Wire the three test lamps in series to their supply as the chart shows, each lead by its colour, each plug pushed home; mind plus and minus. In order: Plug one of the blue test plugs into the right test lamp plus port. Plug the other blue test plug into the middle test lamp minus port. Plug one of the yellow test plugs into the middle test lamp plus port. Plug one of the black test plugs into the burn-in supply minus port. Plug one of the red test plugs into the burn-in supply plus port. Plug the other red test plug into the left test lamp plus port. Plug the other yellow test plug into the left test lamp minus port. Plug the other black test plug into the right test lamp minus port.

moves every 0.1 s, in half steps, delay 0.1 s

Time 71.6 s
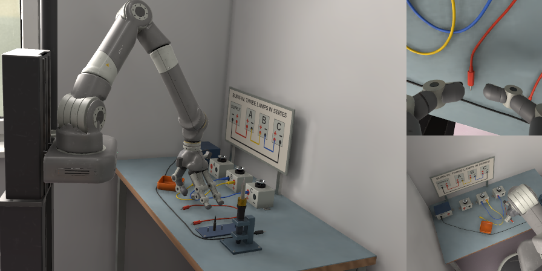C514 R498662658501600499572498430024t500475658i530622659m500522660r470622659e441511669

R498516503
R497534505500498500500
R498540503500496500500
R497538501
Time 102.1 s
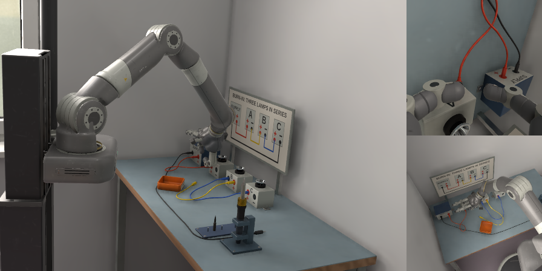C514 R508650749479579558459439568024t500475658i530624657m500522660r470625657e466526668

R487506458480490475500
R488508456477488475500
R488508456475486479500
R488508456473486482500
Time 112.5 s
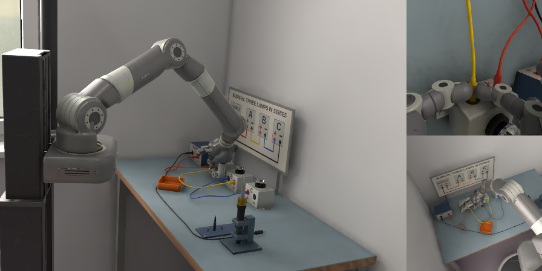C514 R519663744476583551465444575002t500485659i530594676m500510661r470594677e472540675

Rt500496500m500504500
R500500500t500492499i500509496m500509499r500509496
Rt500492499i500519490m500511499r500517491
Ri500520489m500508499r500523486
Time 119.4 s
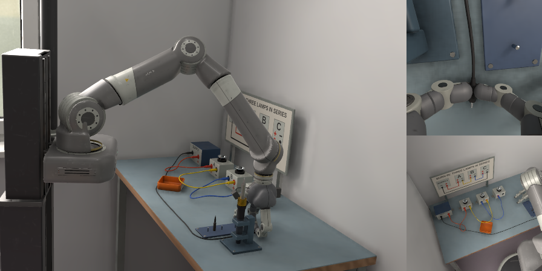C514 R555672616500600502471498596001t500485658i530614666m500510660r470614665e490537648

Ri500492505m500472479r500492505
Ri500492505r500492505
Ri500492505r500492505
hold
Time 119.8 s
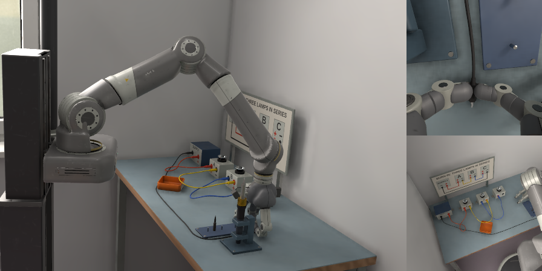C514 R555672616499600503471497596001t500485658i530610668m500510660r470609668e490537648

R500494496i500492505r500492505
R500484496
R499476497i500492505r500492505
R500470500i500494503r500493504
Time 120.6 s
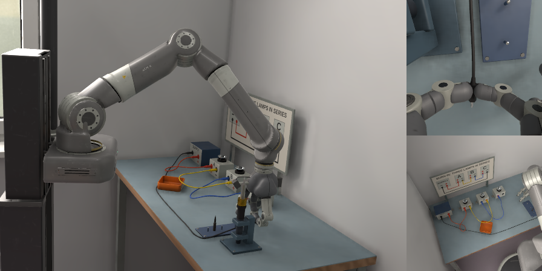C514 R555662615500600502471498596001t500485658i530598675m500510660r470597676e486531648

hold
hold
Ri500499500r500498500
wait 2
R493476501502500504500e490490501
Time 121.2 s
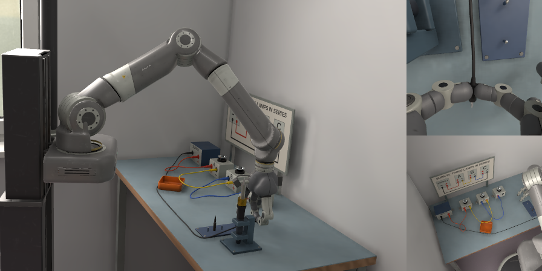C514 R555662615500600502471498596001t500485658i530594676m500510660r470594676e486531648

R483450502504498505500e480472495
R464430507509498508500e468452487
R446420511512498511500
R439418511513498514500
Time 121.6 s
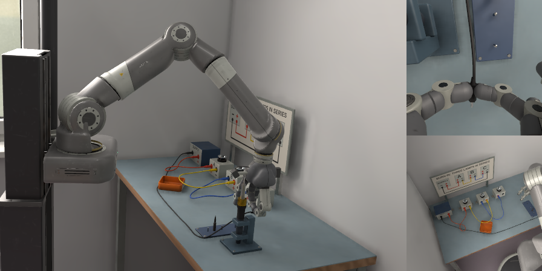C514 R549650617495600507470492595001t500485658i530594676m500510660r470594676e479521645

R433420513514498515500
R431424516517498514500
R431426521517496514500e450444455
R430432534517496514500e449450460
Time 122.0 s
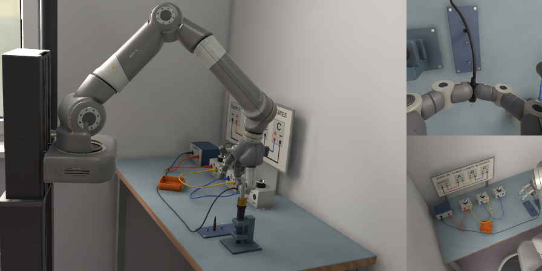C514 R536635620487598516470480593001t500486658i530595676m500510660r470594676e470511640

R433442549517498514500
R436458567517496514500
R443474580518496513500
R451488590519498511500
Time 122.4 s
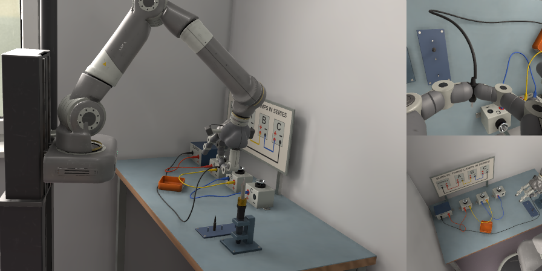C514 R521622631478593528470466589001t500486658i530595676m500510660r470594676e459501633

R459498596519498511500e489498512
R475508596518498508500e504510521
R495520598518498508500e522520526
R524532587518498505500e548536529
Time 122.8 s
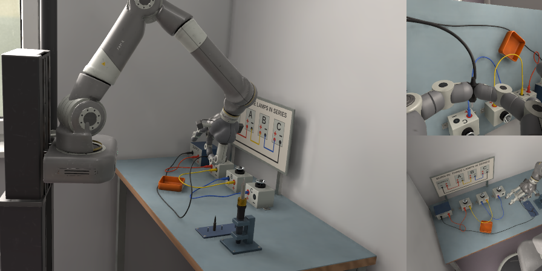C514 R513621652472587540471452583001t500486658i530595676m500510661r470594676e456500635

R551544573519498504500e567552531
R571550554518500501500e581562519
R580556537518500501500e589566493
R583560524516500500500e590570471
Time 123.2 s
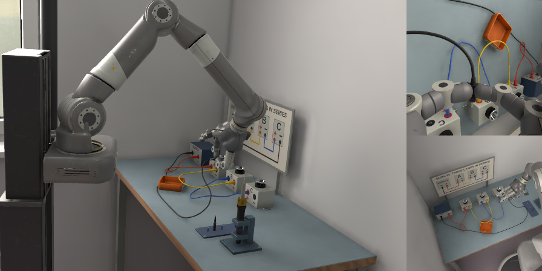C514 R522630669468580550471441576001t500486658i530595676m500510661r470594676e469511642

R582566514515502497500e587570453
R563578499515502497500e579566434
R543588481514502496500e571566420
R525592468515504495500e560562410
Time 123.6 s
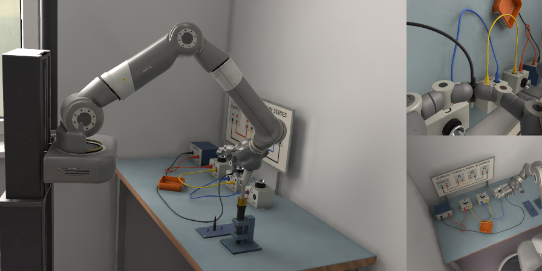C514 R538645673466574558471433568001t500486658i530595676m500510661r470594676e489527632

R515586465512504495500e550560409
R527558485507502495500e536554428
R540530507e525546457
R528512511e513526482
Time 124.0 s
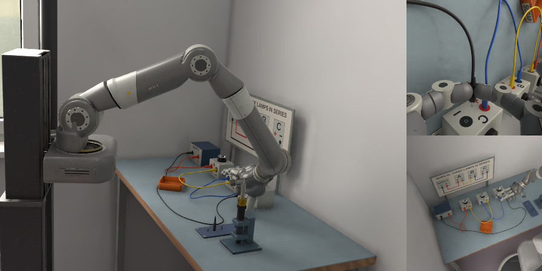C514 R544662668469569565471428563001t500486658i530595676m500510661r470594676e500541615

hold
hold
hold
hold
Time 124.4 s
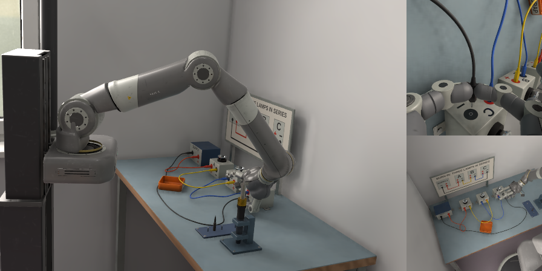C514 R547664669469570565470428563001t500486658i530595676m500510661r470594676e502544612

hold
hold
R508500502m500471478
R513500505
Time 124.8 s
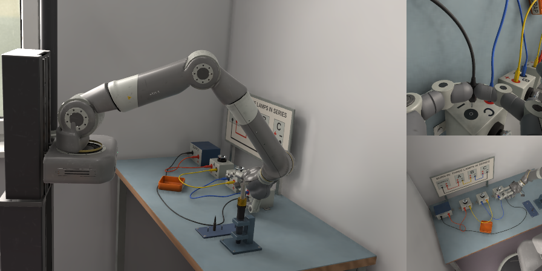C514 R547664669470570565470428563001t500486658i530595676m500510661r470594676e501544612

R510500506
R509500505
R507500504
R510500503
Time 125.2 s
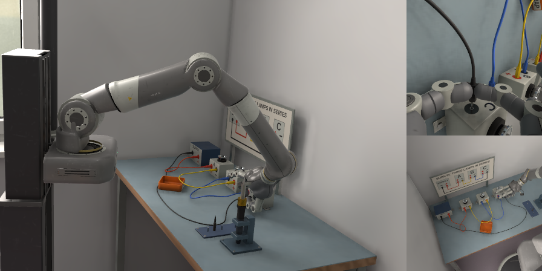C514 R550664671469570565470428563001t500486658i530595676m500510661r470594676e502545613

R511500504
R510500506
R512498507
R515498506
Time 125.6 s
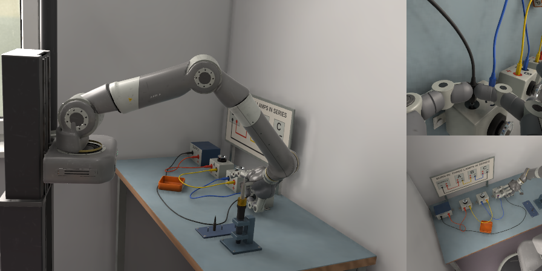C514 R552664672469570565470428563001t500486658i530595676m500510661r470594676e503547614

R517496507
R518496508
R517496507
hold
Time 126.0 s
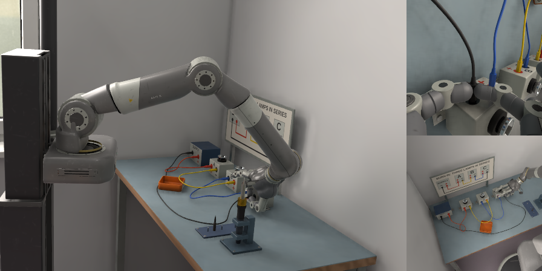C514 R553664672469570565470428563001t500486658i530595676m500510661r470594676e503549614

hold
R505498503
R500500500
R498500499
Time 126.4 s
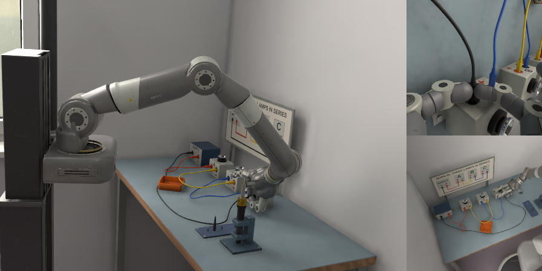C514 R553664672470570565470428563001t500485658i530595676m500510661r470594676e503548614

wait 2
R500500500t500509494m500484490
Rt500500501m500499500
Rt500498500m500501500
Rt500497500m500503500
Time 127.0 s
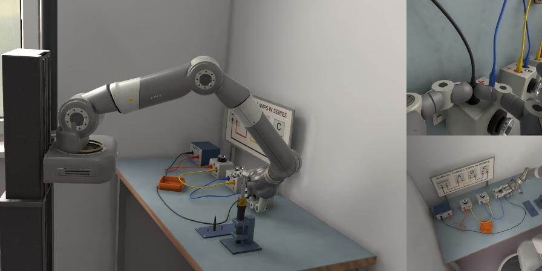C514 R553663672470570565470428563002t500485658i530595676m500510661r470594676e503548614

Rt500496500m500504500
Rt500492500i500509496m500510499r500509496
Rt500492499i500519490m500512499r500516492
Ri500520489m500508499r500521488
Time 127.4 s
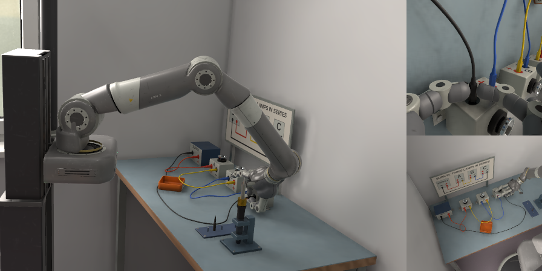C514 R553664672470570565470428563013t500480658i530599674m500516660r470598674e503548614

Rt500497500i500517488m500504500r500519488
Rt500499500i500512490r500514490
Ri500509492r500510492
Ri500507494
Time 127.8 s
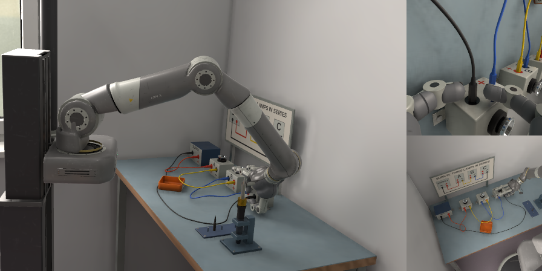C514 R553664672470570565470428563023t500476658i530617663m500522660r470619662e503548614

Ri500504497
hold
Rr500501499
hold
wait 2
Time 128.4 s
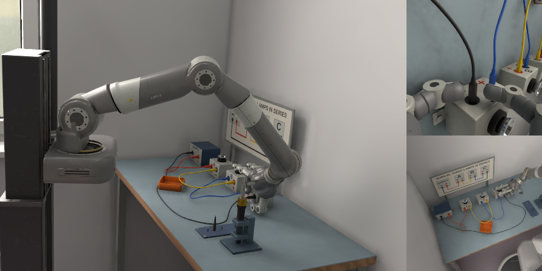C514 R553664672470570565470428563024t500475658i530624657m500522660r470624657e503548614

R492478493
R483454486
R469432478498502495500
R458422474495504488500
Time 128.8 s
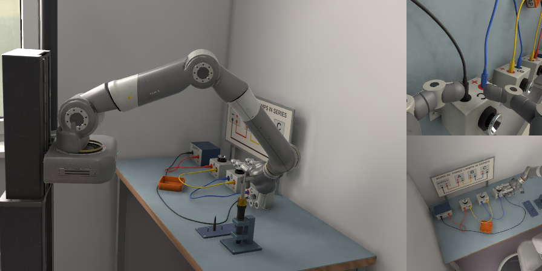C514 R550655669472570565469429564024t500475658i530624657m500522660r470625657e499538612

R442426472489506482500e426386476
R429438471489506480500e413390462
R421446469490506478500e403398468
R420450471490506478500
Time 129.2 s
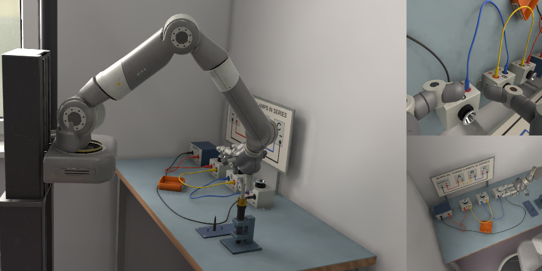C514 R537642663485578561463438570024t500475658i530624657m500522660r470625657e485519607

R430458477491504483500
R447470484493502489500
R474486490
R490496497
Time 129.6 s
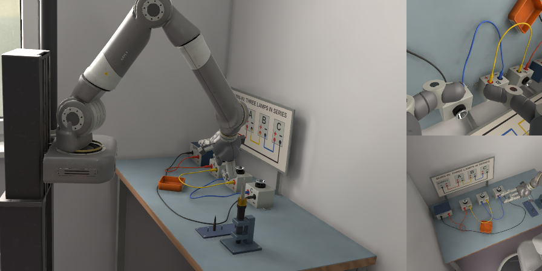C514 R524634658497583556459448575024t500475658i530624657m500522660r470625657e465502605

hold
hold
hold
hold
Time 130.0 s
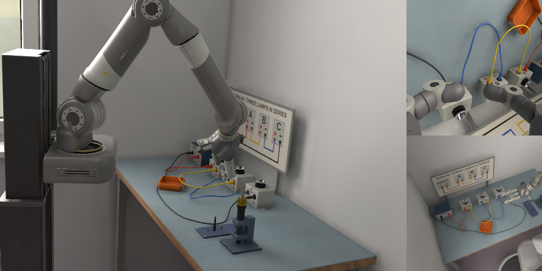C514 R523634658496583556459448575024t500475658i530624657m500522660r470625657e463501605

hold
hold
hold
hold
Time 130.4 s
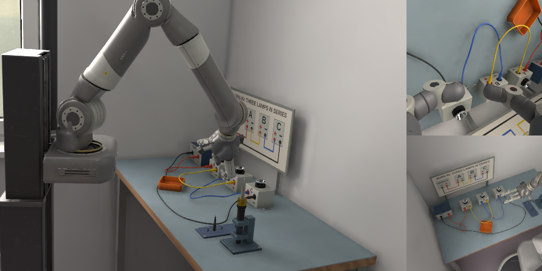C514 R523634658496583556459448575024t500475658i530624657m500522660r470625657e464501605

hold
hold
hold
hold
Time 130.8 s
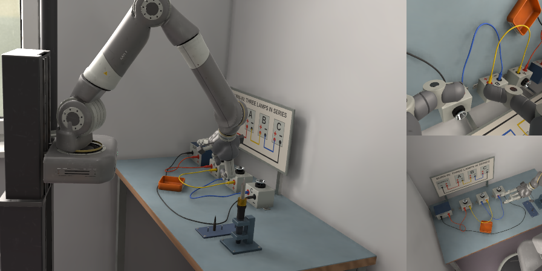C514 R524634658496583556459448575024t500475658i530624657m500522660r470625657e464501605

done
